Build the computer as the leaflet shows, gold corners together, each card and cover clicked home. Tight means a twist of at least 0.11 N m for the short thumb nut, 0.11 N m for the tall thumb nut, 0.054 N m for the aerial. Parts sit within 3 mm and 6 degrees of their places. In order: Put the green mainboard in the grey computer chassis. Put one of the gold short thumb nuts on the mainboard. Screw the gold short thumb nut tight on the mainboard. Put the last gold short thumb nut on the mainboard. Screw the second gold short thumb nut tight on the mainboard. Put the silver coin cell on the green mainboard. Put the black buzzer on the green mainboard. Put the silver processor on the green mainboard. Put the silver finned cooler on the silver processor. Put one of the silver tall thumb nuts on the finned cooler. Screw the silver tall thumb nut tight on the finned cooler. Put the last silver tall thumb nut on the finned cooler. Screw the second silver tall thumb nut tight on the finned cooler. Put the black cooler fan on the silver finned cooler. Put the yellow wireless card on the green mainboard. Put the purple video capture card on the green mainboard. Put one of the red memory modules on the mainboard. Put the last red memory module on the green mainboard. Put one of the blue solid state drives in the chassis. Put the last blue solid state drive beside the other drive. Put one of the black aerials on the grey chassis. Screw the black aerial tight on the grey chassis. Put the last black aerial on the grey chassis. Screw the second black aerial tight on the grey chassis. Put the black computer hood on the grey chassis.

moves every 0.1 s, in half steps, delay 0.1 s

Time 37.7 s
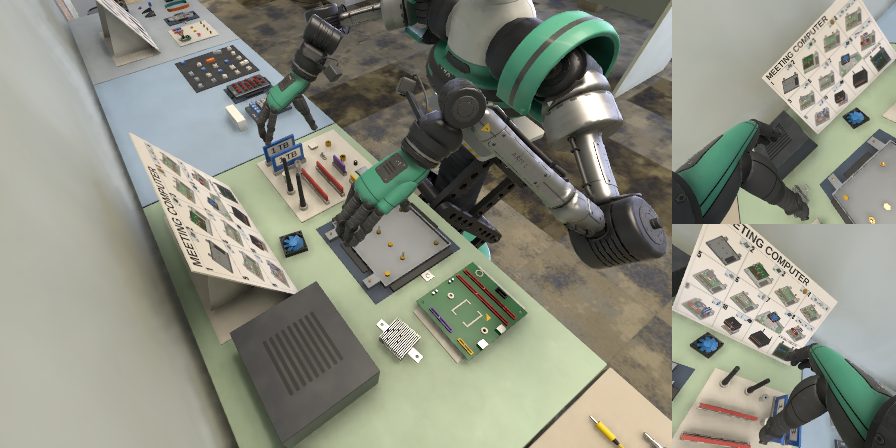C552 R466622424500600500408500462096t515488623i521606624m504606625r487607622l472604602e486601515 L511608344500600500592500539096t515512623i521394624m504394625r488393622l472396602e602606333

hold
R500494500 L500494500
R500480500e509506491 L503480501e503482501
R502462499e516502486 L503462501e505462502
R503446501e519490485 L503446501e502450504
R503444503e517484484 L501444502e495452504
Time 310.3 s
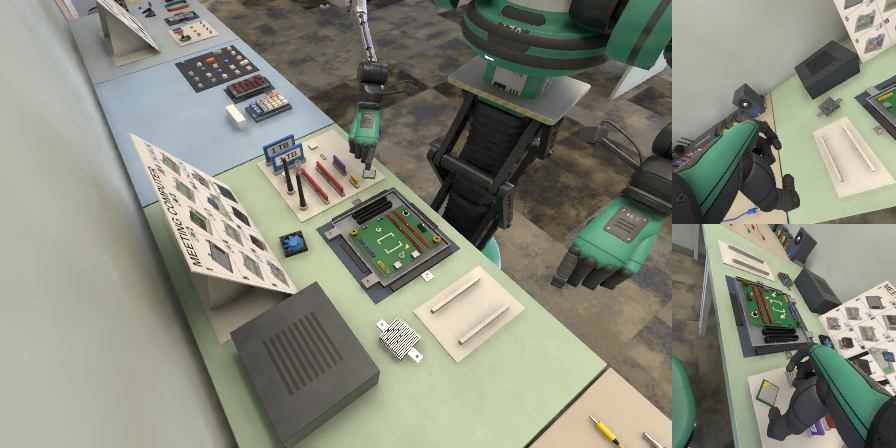C552 R515658436500600499476499403034t516512614i516579610m506544574r490540566l478539560e513583541 L585618322500600500573500568024t517480607i516426608m506456574r490460566l479461559e679598365

R498502501500536500500t499501499i500499500m500500499r500501499l501500499
R498502501500536500500t500501498i500499499m501500500r500501500l501500500
R500500500498536501500t500501500i500499500m500500499
R499502498498536501500m500500498r500500499l500500499
R500504500500536500500t500501499m499500500r500500501l500499500
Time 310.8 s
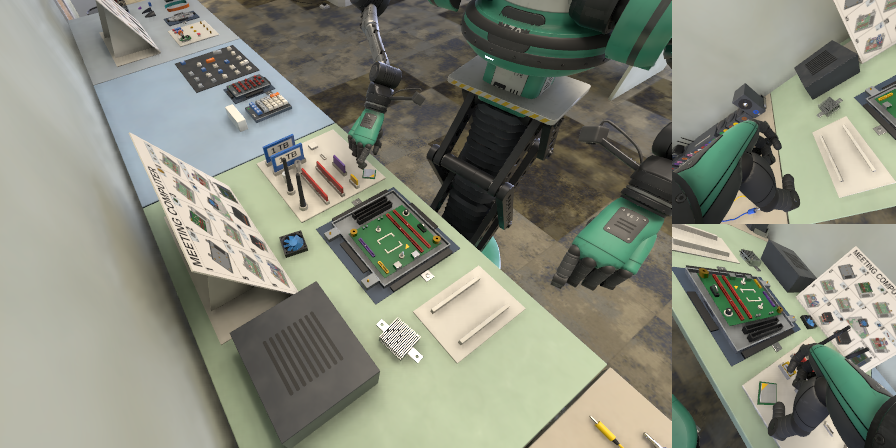C552 R514659436500600498445499416030t516516607i516577608m507544574r490541566l479539559e521594541 L585618322500600500573500568024t517480607i516426608m506456574r490460566l479461559e679598365

R500504500500536500500m500500501
R499502498501536502500l500500501
R499502498501536502500
R497502499500538500500
R500502500500536500500e531540477
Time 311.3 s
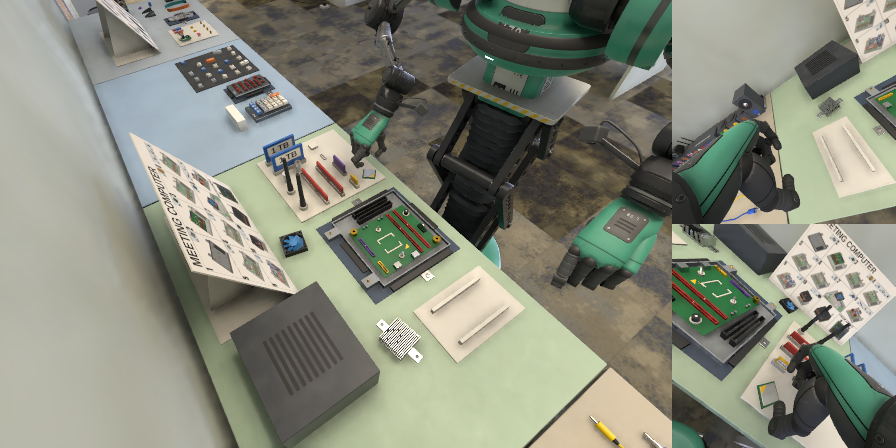C552 R514660436499600498421498439029t516517607i516577608m506544574r491541566l479539560e531606538 L585618322500600500573500568024t517480607i516426608m506456574r490460566l479461559e679598365

R500502500500536500500
R500502500500536500500
R500504500500536500500
R499502498500536500500
R497502499500536500500
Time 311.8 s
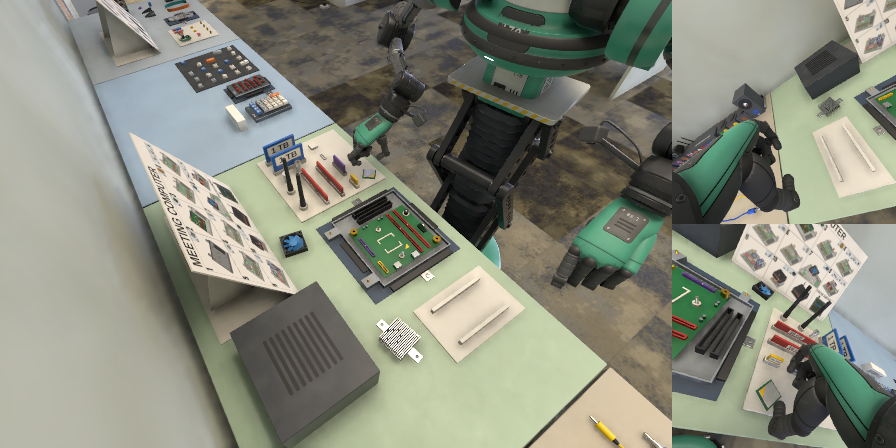C552 R514660436499600498405499468029t516517607i516577608m506544574r491541566l479539560e540617531 L585618322500600500573500568024t517480607i516426608m506456574r490460566l479461559e679598365

R497502499500536500500
R500504500500536500500
R500504500500538500500e522524461
R500504500500536500500
R498512501500526500500
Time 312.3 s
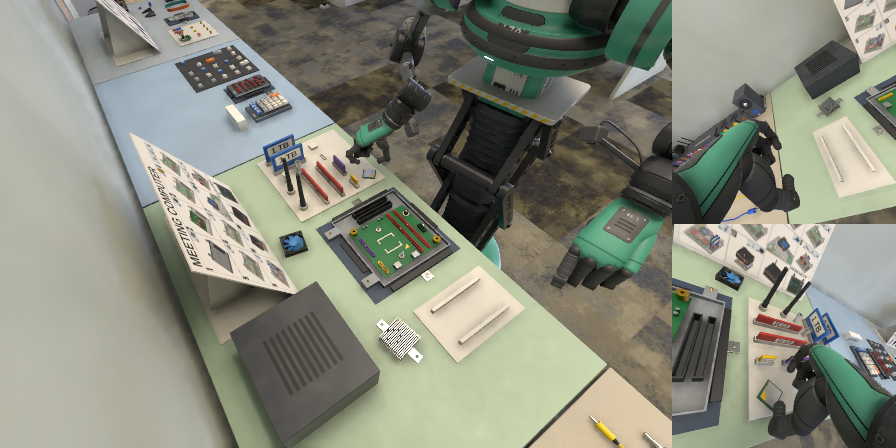C552 R514661435499600497400499501029t516517607i516577608m506544574r491541566l479539560e548624522 L585618322500600500573500568024t517480607i516426608m506456574r490460566l479461559e679598365

R500518500500516500500
R500514500
hold
hold
hold
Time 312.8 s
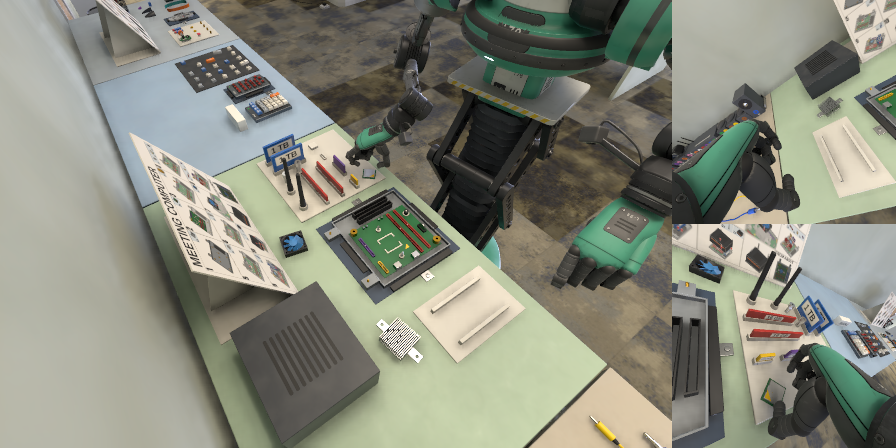C552 R514664435499600498401499514029t516517607i516577608m506544574r491541566l479539560e551626518 L585618322500600500573500568024t517480607i516426608m506456574r490460566l479461559e679598365

hold
R498502501
R498506501502500499500
R501510502
R501512502
R501512502503500501500
R499512503
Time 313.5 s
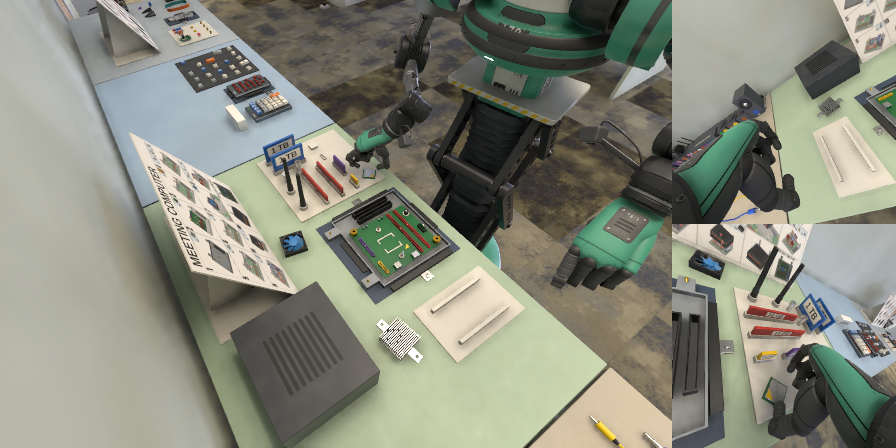C552 R514666436499600499401499514029t516517607i516577608m506544574r491541566l479539560e551626518 L585618322500600500573500568024t517480607i516426608m506456574r490460566l479461559e679598365

R500510500502500499500
R501512502
R500512500
R498512501
R500510500
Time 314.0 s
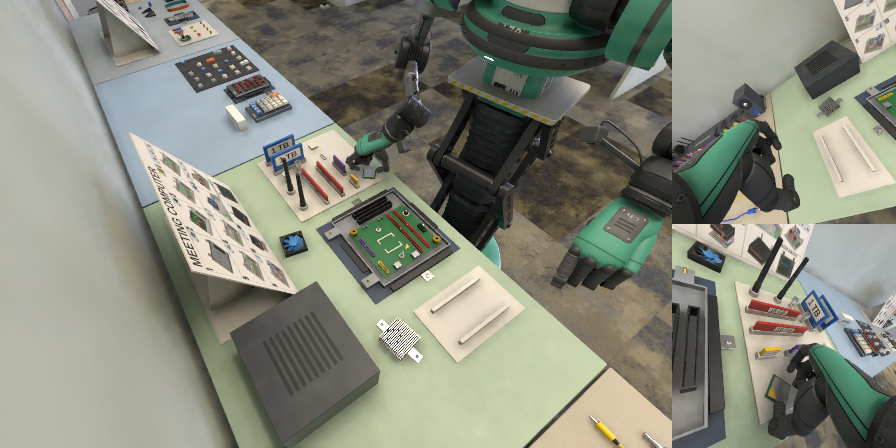C552 R514670436499600500401499514029t516517607i516577608m506544574r491541566l479539560e551626518 L585618322500600500573500568024t517480607i516426608m506456574r490460566l479461559e679598365

R500510500
R500512500
R500512500
R501510502
R500500500i500501500
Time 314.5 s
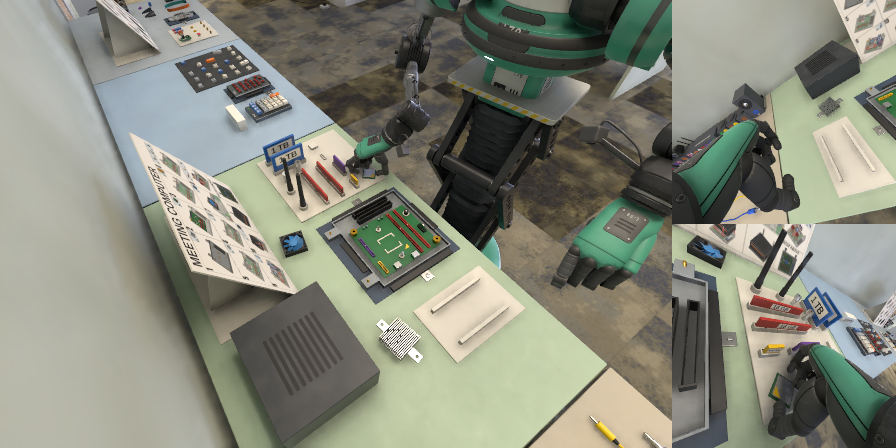C552 R514672436499600500401499514028t516517607i516577608m506544574r491541566l479539560e552626518 L585618322500600500573500568024t517480607i516426608m506456574r490460566l479461559e679598365

hold
R500500500
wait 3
Rt500501500i500499500
Rt501505500i501495500
hold
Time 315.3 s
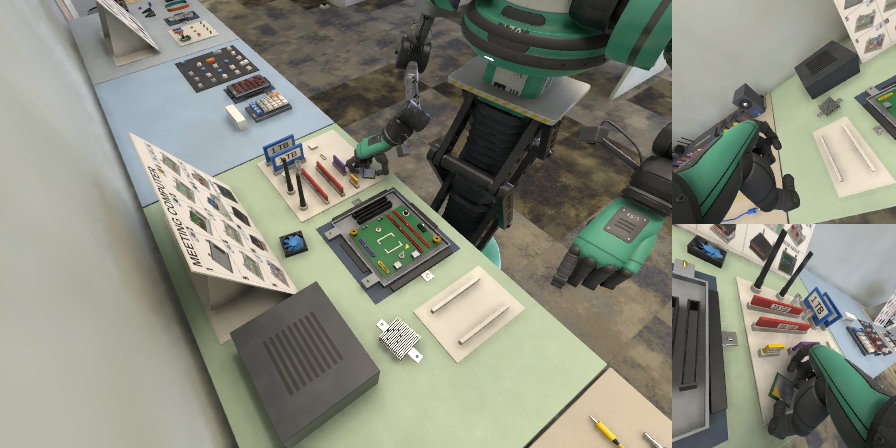C552 R514672436499600500401499514028t516517607i516578608m506544574r491541566l479539560e552626518 L585618322500600500573500568024t517480607i516426608m506456574r490460566l479461559e679598365

R500502500t501504500i501495500
Rt500503500i500495500
Ri500495500
Ri500495500
Rt500498500i500499500r500500499
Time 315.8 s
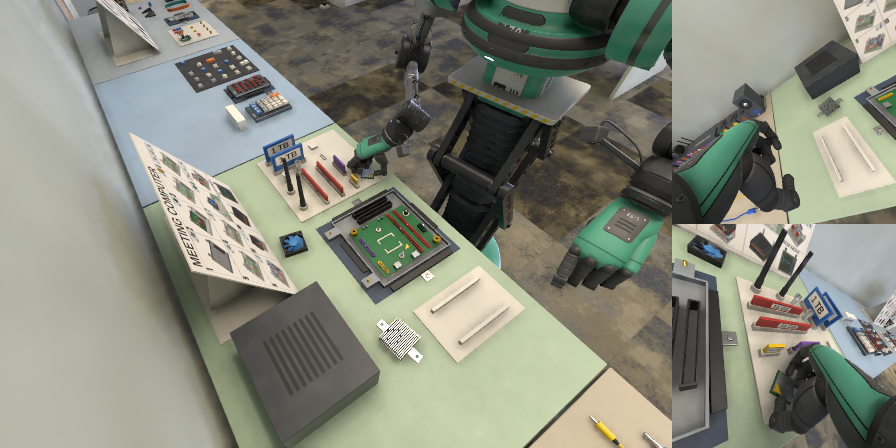C552 R514672436499600500401499514020t516522607i517570608m506544574r491541566l479539560e552626518 L585618322500600500573500568024t517480607i516426608m506456574r490460566l479461559e679598365

Rt500501499i501497499m500500498r500500497l500500498
Rt500502499m500500497
Rt500504499i500496499m500500497r499500497l501500497
R500502500i500495499m500500497r499500497
Rm500500497r500500497l501500498
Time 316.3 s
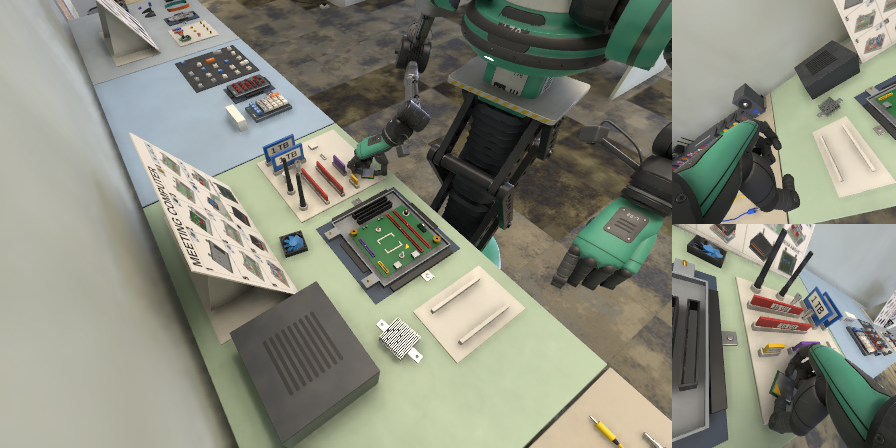C552 R514672436499600500401499514020t517522607i517570608m506544571r490541563l479539558e552626518 L585618322500600500573500568024t517480607i516426608m506456574r490460566l479461559e679598365

Rm500500497r500500497l500500498
Rm500500497r500500497l500500498
hold
Rm500500497r500501498l500501498
hold
R500488500
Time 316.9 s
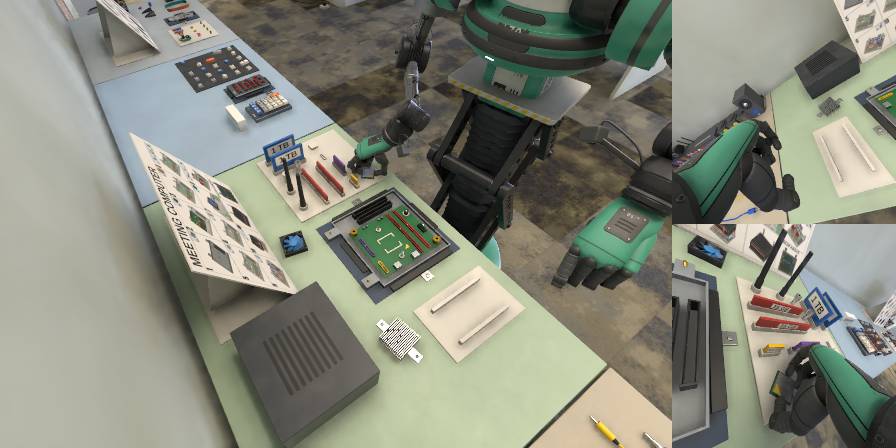C552 R514672436499600500401499514020t517522607i517570608m506544566r490541559l479540554e552626518 L585618322500600500573500568024t517480607i516426608m506456574r490460566l479461559e679598365

R500468500m500501499r500501499l500501499
R502452481500494500500
R506448455500486500500
R510462430500476500500
R514478410500470500500
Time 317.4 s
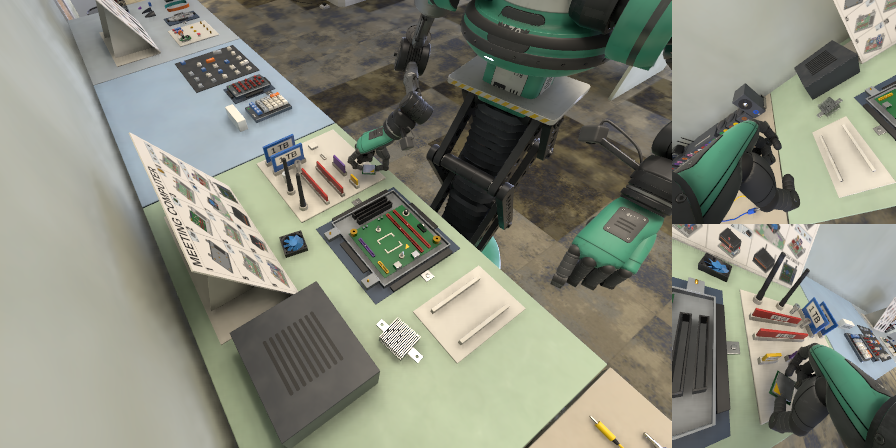C552 R514664432499600500400499510020t517522607i517570608m506545564r490542558l478541552e551627514 L585618323500600500573500568024t517480607i516426608m506456574r490460566l479461559e679598365

R515490398500468500500
R514492397500468500500e477508425
R515492398500468500500e476502428
R515490398498466501500
R517490398497466499500
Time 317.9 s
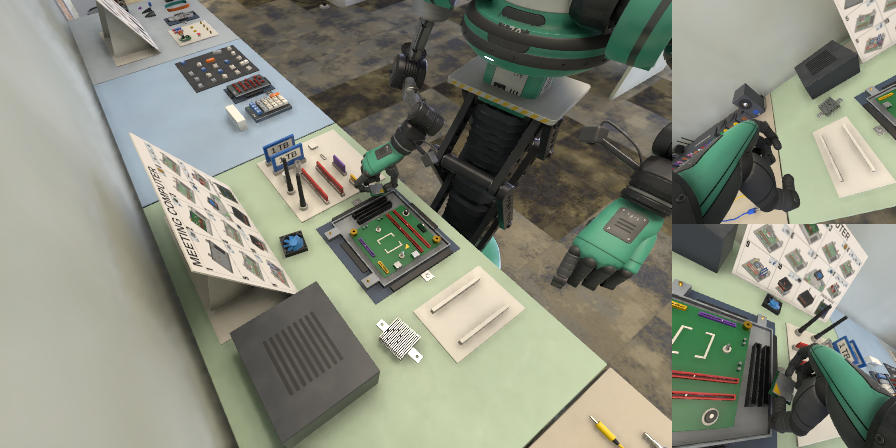C552 R518661407499600501402499482020t517522607i517570608m506545564r490542557l478541552e545630496 L585618322500600500573500568024t517480607i516426608m506456574r490460566l479461559e679598365

R517492398499468498500
R516492400499468498500e468484429
R514494406498468501500e459478435
R510504425498474501500e473482451
R509518448497482499500
